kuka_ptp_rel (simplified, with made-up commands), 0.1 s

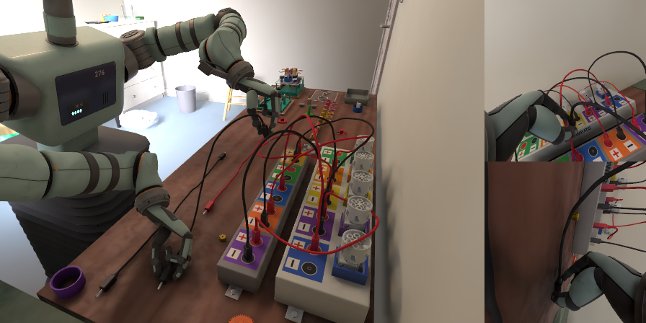R joints 94 61 -101 121 67 -121 109, 541 -272 11, 14 -75 -65, 99 16 2, 12, tips 12 22 104, 13 57 105, 5 36 62. L joints 114 49 -83 101 69 -68 124, 638 -18 197, 23 -41 -88, -97 -9 -21, 2, tips 13 -28 104, 13 -48 105, 6 -38 53. Torso joints 128. Base. Camera 798 -531 437, -33 79 -51, 93 38 -1

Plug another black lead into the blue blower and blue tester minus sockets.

R: PTP_REL {A1 0.16, A2 -0.03, A3 -0.22, A4 -0.05, A5 -0.02, A6 0.17, A7 0.02}
R: GRIP(12.5)
L: PTP_REL {A1 -0.01, A2 -0.04, A3 -0.01, A4 -0.07, A5 0.00, A6 0.03, A7 -0.04}
L: GRIP(0.5)
